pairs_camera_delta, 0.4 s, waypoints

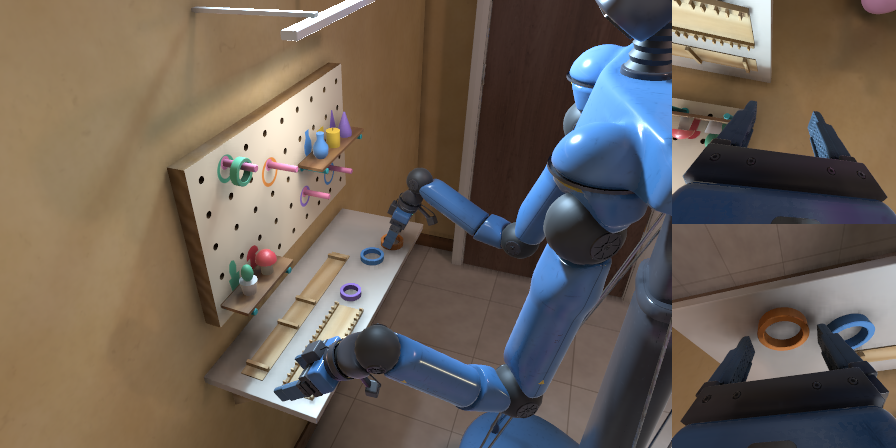R 180 37 1610, -27 72 64, -41 51 -75, 89. L -81 292 973, -67 40 63, -41 51 -75, 73. Base. Camera 949, -5 -84 -54

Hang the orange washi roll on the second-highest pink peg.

R: position x=+1 y=+13 z=+9 rotation rx=+0.0 ry=+0.0 rz=+0.1 | L: position x=+0 y=+0 z=+0 rotation rx=+0.1 ry=-0.4 rz=+0.3 | base forward=+0 left=+0 turn_left=+0.0
